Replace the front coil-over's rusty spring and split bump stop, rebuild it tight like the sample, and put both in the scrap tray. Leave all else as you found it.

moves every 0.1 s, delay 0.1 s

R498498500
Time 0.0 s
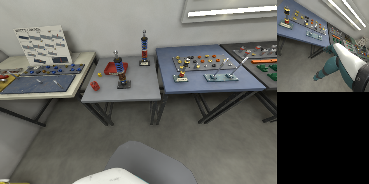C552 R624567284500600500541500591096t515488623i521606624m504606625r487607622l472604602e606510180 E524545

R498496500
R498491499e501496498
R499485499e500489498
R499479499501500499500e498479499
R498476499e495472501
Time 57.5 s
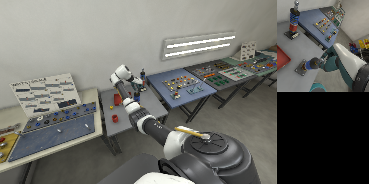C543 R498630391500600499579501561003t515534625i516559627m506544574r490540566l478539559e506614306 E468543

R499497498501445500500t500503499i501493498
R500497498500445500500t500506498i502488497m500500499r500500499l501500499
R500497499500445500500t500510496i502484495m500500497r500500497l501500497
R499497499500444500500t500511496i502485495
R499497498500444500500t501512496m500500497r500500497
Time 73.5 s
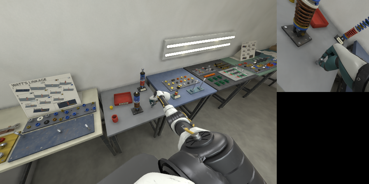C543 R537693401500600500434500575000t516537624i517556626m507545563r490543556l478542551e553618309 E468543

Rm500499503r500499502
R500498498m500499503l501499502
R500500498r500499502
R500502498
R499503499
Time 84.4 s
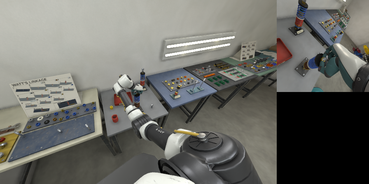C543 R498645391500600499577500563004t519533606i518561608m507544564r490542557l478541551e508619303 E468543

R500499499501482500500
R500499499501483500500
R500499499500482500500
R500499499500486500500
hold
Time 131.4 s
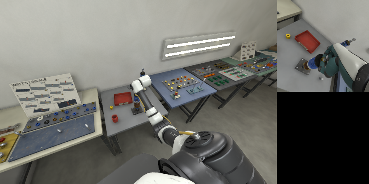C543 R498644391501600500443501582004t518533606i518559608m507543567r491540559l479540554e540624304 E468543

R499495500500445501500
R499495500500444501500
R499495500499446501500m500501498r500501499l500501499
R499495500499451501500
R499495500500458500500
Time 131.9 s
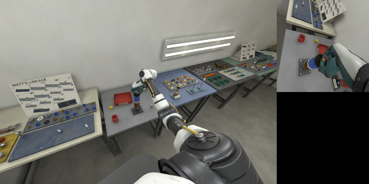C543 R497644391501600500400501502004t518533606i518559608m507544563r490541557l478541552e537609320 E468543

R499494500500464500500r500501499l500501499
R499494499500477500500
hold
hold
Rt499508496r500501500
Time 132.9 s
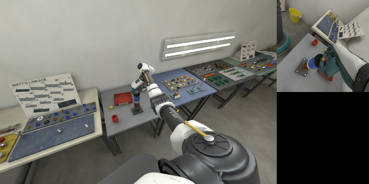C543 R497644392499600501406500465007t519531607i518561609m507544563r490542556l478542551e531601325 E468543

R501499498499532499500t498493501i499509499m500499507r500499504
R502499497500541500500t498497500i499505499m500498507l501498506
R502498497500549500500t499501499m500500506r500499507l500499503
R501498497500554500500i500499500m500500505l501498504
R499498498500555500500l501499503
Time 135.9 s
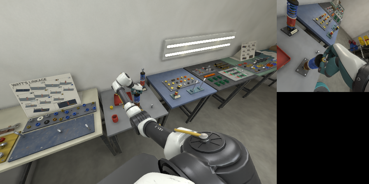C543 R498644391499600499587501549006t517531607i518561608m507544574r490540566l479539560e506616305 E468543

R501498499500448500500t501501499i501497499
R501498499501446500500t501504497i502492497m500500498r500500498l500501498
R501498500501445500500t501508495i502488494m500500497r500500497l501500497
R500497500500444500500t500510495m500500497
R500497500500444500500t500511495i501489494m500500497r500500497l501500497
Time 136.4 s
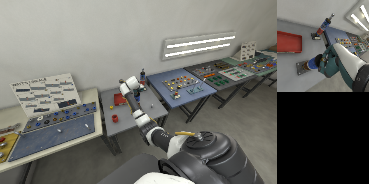C543 R498644391500600499516501599005t518532606i519560608m507544572r490540564l479539557e523627298 E468543

R500497500500444501500m500500497r500500497
R500497500500444501500m500500497l500500498
R499497500500444501500m500500497r500500497l500500498
R499497500500444501500
R499497500500445501500m500500497r499500497l500501498
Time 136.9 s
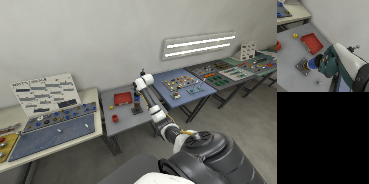C543 R498644392501600500428501570005t518532606i518560608m507544567r491540560l479539554e542621308 E468543

R499496500500445500500
R499496500500446500500m500500497r500501498l500501498
R499496500499451501500
R499497501499457501500
R499497500499464500500m500501499r499501499l500501499
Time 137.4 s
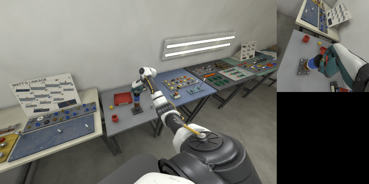C543 R497643392500600501401500488005t519532606i518560608m507544564r491541557l479541552e534605323 E468543

R499496499499478500500
R500496499499491500500
Rr500502499
R500497499
hold
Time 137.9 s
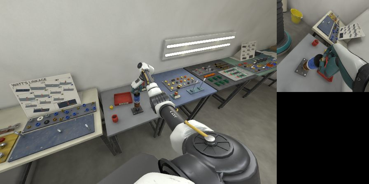C543 R497643392500600500408500461005t519532606i518560608m507545563r490543556l478542551e529598326 E468543

R500492499
R500483499
R499469497500502499500
R497457494500504499500
R492461484499506499500
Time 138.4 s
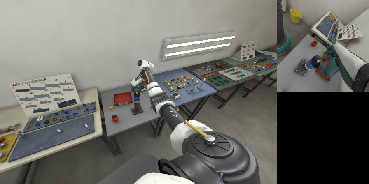C543 R497633391500600501407500463005t518532606i518560608m507545563r490543556l478542551e531598326 E468543

R486475472499509500500
R480489464499511500500
R469500467499514500500
R457509476499516500500
R455522490500518500500
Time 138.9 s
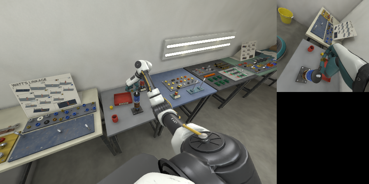C543 R484629378500600500401500483005t518532606i518560608m507545563r490543556l478542551e530612317 E468543

R461531501500519500500
R474541505500520500500
R485545503500520500500
R493550501501520500500
R495549501501519500500
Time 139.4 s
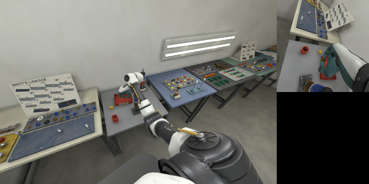C543 R472649379500600499401501517005t518532606i518560608m507545563r490543556l478542551e522621306 E468543

R495552500501519500500
R495552500501519500500
R497556500501519500500
R498557500501519500500
R499559499501518500500
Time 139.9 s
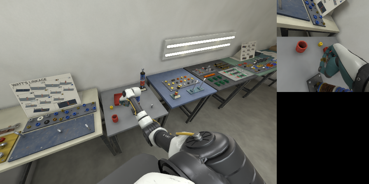C543 R470677380500600499412500548005t518532606i518560608m507545563r490543556l478542551e520627296 E468543

R499557499501516499500
R500553499501512499500
R500546500501508500500
R500533500
R501520500
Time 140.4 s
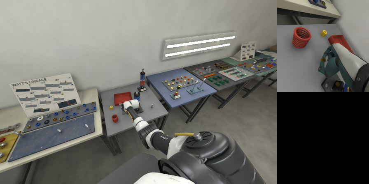C543 R469702380500600499423500563005t518532606i518560608m507545563r490543556l478542551e515626296 E468543

R501509499
hold
hold
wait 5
R501499499
R501502499
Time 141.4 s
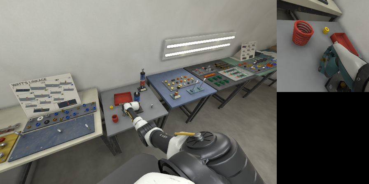C543 R470705380500600500423500563005t518532606i518560608m507545563r490543556l478542551e514625297 E468543

R500503499
R499504498
R499503498
R500504498t499510494i502488494
R500498499
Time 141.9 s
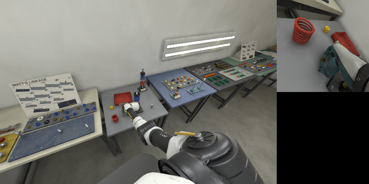C543 R470707380500600500423500563005t518532606i518560608m507545563r490543556l478542551e514624299 E468543

hold
hold
hold
hold
hold
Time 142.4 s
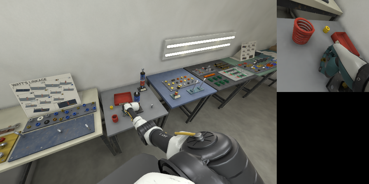C543 R470707380500600500423500563005t516533606i518560608m507545563r490543556l478542551e514624299 E468543

Rt501507496i502492496
R500499498500499500500t500502499i500498499
Rt500498500i500501500
R500498498t500496500i499504500
R500493499t500493501i499508500m500500501r500500501l500500501
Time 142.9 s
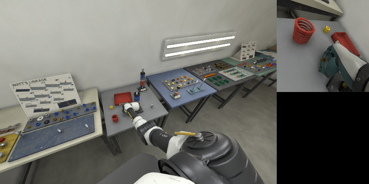C543 R470707380500600500422500563007t516531606i518561608m507545563r490543556l478542551e514624299 E468543

R500486499t500490501i499511500m500499505r500498504l500499504
R500478499t500494500i499507499m500499506r500499504l500499503
R500474498t501498499m500500506r500498507l501498506
R500476499m499500506l500499503
R500482499i500499500m499499505r500500504l500500503
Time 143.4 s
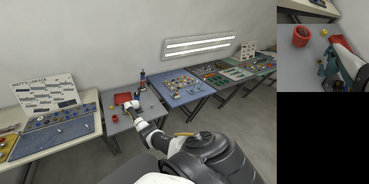C543 R470698380500600500422500563019t517523606i517571607m507544570r490541563l478539557e517628295 E468543

Rr500500502l500500502
R499495499m500500502r500500502
hold
Rl501500501
Rr500500501
R501498498
R502498498 B501500500
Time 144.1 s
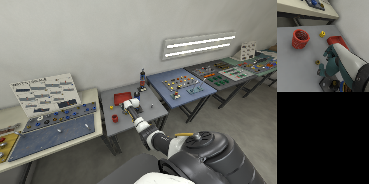C543 R470695380500600500422500563018t517524606i517570607m506544574r490540566l479540559e517628294 E468543

R504499497 B503501501
R506499496 B505502502
R507499495500501499500 B507502502
R509498494 B508503503
R511499494 B509503503
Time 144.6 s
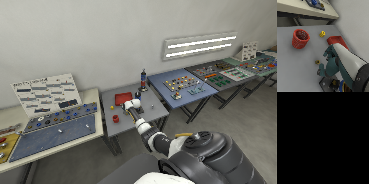C543 R473695378501600500423501563018t517524606i517570607m506544574r490541566l479540559e520630292 E468543

R513499492 B510504504
R514498491500501500500 B512504504
R516498490 B513505504
R516499491500501500500 B514505504
R517499490500501500500 B514505505
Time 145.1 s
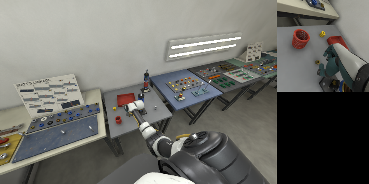C543 R481695374500600500423500564018t517524606i517570607m506544574r490541566l479540559e527634287 E468543

R518499489 B515505505
R519499488500501500500 B515505505
R519499488500501500500 B516505505
R519498489500501500500 B516505506
R519498489500501500500 B516506506
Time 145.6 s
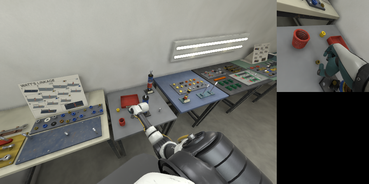C543 R490696369500600500425500566018t517524606i517570607m506544574r490541566l479540559e536637281 E468543

R518498489500502500500 B515506505
R518498488 B514505505
R517498488 B514505505
R517499489500501500500 B514505505
R515499490 B513504504
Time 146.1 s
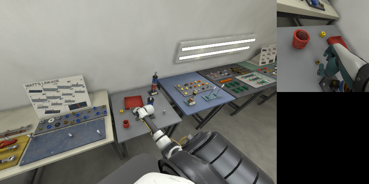C543 R499695364500600500426500567018t517524606i517570607m506544574r490541566l479540559e546638275 E468543

R513499491 B512504504
R512498492500501500500 B510504503
R511499492 B509503503
R509498494 B508502503
R508499495 B506502502
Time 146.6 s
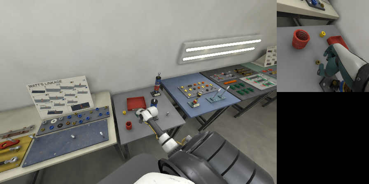C543 R505695360500600500427500568018t517524606i517570607m506544574r490541566l479540559e553638272 E468543

R505499496 B505502501
R504499496 B503501501
hold
hold
hold
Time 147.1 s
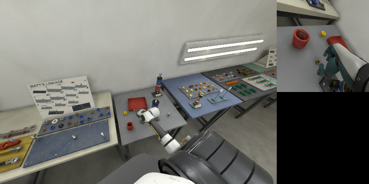C543 R507696359500600500427500568018t517524606i517570607m506544574r490541566l479540559e555637271 E468543

hold
hold
R499498500e503505501
Re505509501
Re506512501
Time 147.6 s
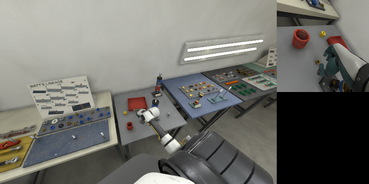C543 R507694359500600500427500568018t517524606i517570607m506544574r490541566l479540559e556637271 E468543

R499497499e507513501
Re507514502
R499498499e508516503
Re509517504
Re510518505
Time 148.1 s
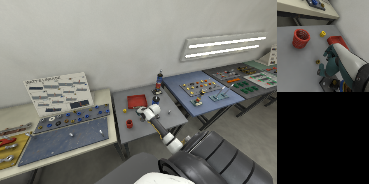C543 R508685358500600500427500568018t517524606i517570607m506544574r490541566l479540559e559636271 E468543

Re510519506
R499497500e511519507
Re511518507
Re511517508
Re512516508
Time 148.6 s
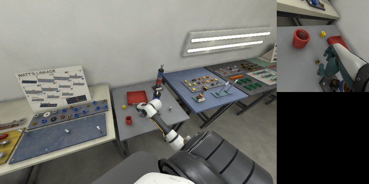C544 R509673356500600500427500568018t517524606i517570607m506544574r490541566l479540559e565634271 E468543

Re512516509
Re513516510
Re513515511
R500499500e514514511
Re513511511
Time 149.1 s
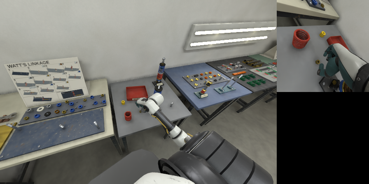C546 R511661353500600500427500568018t517524606i517570607m506544574r490541566l479540559e572630272 E468543

Re512509510
R499498499e510506508
Re508505506
hold
R499500499e505502504
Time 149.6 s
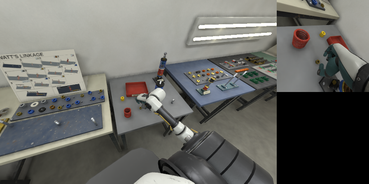C547 R513653350500600500427500568018t517524606i517570607m506544574r490541566l479540559e578626273 E468543

hold
hold
hold
hold
hold
Rt500500501i500501501
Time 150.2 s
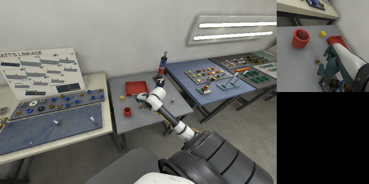C547 R513652350500600500427500568018t517524606i517570607m506544574r490541566l479540559e578626274 E468543

Rt500496507i498506509
Rt502485516i498519517
Rt499473517i498529515
Rt499470510i500525507
hold
Rt498490499i501507499
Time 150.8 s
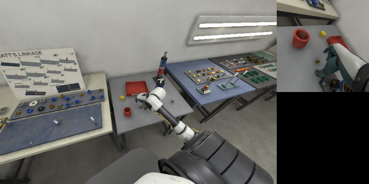C547 R513653350500600500427500568062t517495624i515601625m506544574r490541566l479540559e578626274 E468543

Rt498495499
hold
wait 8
R500490499t500505501i500496501
R500480499t500515502i500485502
R499466500t500510503i500489503m500500499r500500499
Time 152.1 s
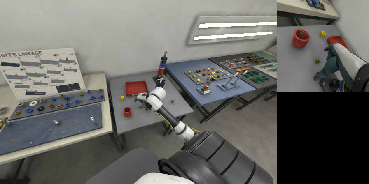C547 R513651350500600500427500568068t515490624i515603624m506544574r490541566l479540559e580624275 E468543

R499455501t500505500i500494500m500499500r500499500
R499446504t500502499i500497499m500500501
R500442506t500506499i500499499m500500501
R500442509t500502500i500497500
R500443513i500497500r500501500
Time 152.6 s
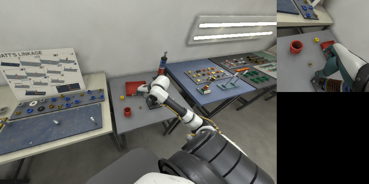C547 R514627352500600500427500568051t515502625i515592625m506544575r490540566l479540559e591606292 E468543

R500447521t500507500i500489500m500500498r500501499l500500499
R501450529t500502500i500499500m500500499r500501500l500499500
R503458538497496502500t500505500i500494500r500500499
R506466544493491503500t500498500i500505500m500500501r500500501
R514470540491487505500
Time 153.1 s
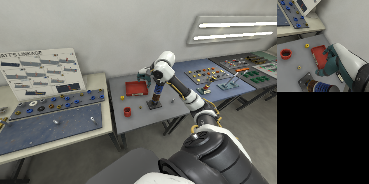C547 R515603366499600497425501566044t515506625i515585625m506544574r490540566l479539559e580599308 E468543

R522470529490486506500
R531471514490486506500
R535475501490485506500
R536480490490485506500
R536485484490486506500
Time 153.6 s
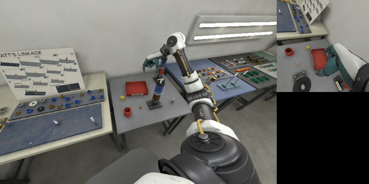C547 R528590375492597478411503545048t515504625i515590625m506544574r490540566l479539559e582585315 E468543

R534499477490486506500
R529513472490486505500
R518525473491489504500
R507529477494493503500
R500525484497496502500
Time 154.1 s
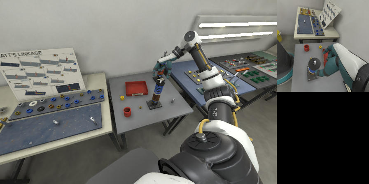C547 R542595363491592461403500524048t515504625i515590625m506544574r490540566l479539559e596576307 E468543

R498517489
R498507494
hold
hold
Rt500502499i500495500
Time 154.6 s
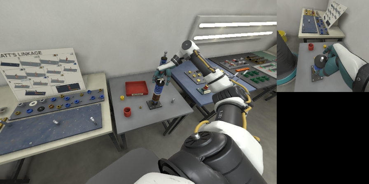C547 R541601360491591459402500522048t515504625i515590625m506544574r490540566l479539559e599574304 E468543

R500499499500499500500
Rt500503500i500495500
Rt500505500i500495500
Rt500505500i500495500
Ri500495500
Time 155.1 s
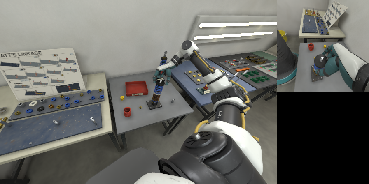C547 R541601360491591459402500521039t515509624i515582625m506544574r490540566l479539559e598575305 E468543

Rt500504500i500495500
Rt500504500i500495500
Rt500504500i500501500
Rt500502500i500498500r500500499
Rt500506500i500493499m500500498r500500498l500501499
Rt501509499i501487498m500500497r500500497l501500497
Rt501511499r500500497
Rt500512499i501487499m500500497r500500497l501501497
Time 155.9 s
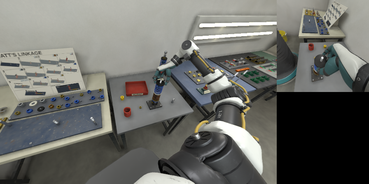C547 R541601360491591459402500521033t515513624i515579625m506544572r490540564l479539557e598575305 E468543

Rt500512499m500500497r500500497l501501497
R500494498m500500497r500500497
R500487498m500500497r500500497l500500498
R499476498
R499467499m500500497r499500497l500500498
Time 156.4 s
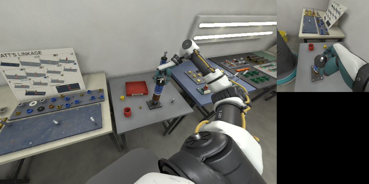C547 R541599360491591459402500521033t515513624i515579626m506544568r491540560l479540554e598574305 E468543

R500459501500501500500
R502454504500504500500m500500497r500501498l500501498
R506468512500506499500
R511498523500509500500
R513525530499511500500m500501498r499501499l500501499
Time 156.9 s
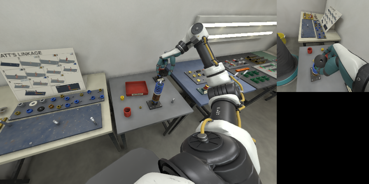C547 R543582364489591460404500526033t515513624i515578626m506544564r490541557l479541551e592575311 E468543

R514539530500513500500
R513544527500514500500
R513546524501515499500r500502499
R511546521501515499500
R509547519501515500500
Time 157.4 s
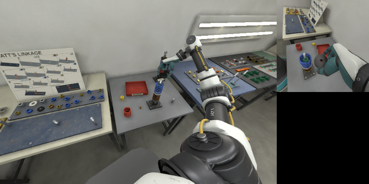C547 R549603378480591463412500548034t515513624i515578626m506545562r490542556l478542551e590581310 E468543

R508549516501516500500
R507551514501516500500
R506552511500515499500
R505551508500514500500
R504551506501513499500
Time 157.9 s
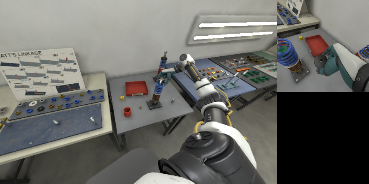C547 R553629387471590469428500569034t515513624i515578626m506545562r490543556l478542550e590590306 E468543

R503552504501512499500
R501549502501510500500
R500544500500507500500
R500533499
R499522499
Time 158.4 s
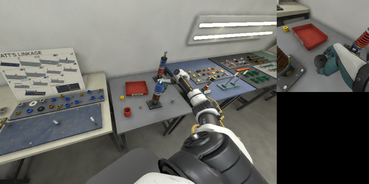C547 R554654389466590474441501581033t515513624i515578626m506545562r490543556l478542550e584600304 E468543

R500511499501501500500
hold
hold
hold
hold
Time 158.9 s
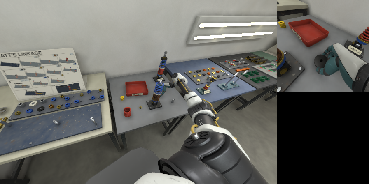C547 R554659389466591475441500581034t515513624i515578626m506545562r490543556l478542550e583601304 E468543

R499499498500499500500t500509499i501491499
Rt500503500i500497500
R499499498500499500500t500499500i500501500
R500497498t500497500i500503500
R500491499t500495500i500505500
